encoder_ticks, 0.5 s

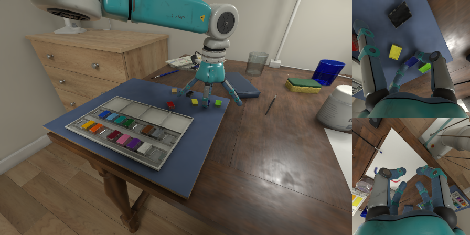R joints 71 77 -58 134 97 -90 -18, 336 -271 209, 1 1 -100, 0 100 1, 34, tips 0 -24 123, 24 0 123, 0 24 123, -24 0 123. L joints 70 28 -71 60 -104 79 55, 562 159 22, 1 1 -100, 98 17 1, 26, tips 0 20 123, 92 0 112, 0 -20 123, -96 0 109. Torso joints 419. Base. Head 29 37. Camera 153 42 266, 70 39 -60, 48 -87 0
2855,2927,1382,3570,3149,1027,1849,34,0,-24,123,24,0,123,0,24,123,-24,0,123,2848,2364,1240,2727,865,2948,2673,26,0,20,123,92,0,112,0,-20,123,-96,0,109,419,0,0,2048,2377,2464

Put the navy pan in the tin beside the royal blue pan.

2855,2928,1383,3571,3150,1027,1849,34,0,-24,123,24,0,124,0,24,124,-24,0,124,2806,2541,1254,2985,876,2974,2732,9,0,10,119,84,0,117,0,-8,117,-87,0,116,419,0,0,2048,2379,2464
